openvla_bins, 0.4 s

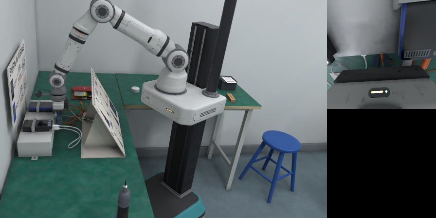R -505 62 1503, -11 89 45, -24 -46 86, 8. Base. Camera 828, 13 -89 -44

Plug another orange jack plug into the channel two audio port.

121 128 126 128 127 129 0 128 128 128
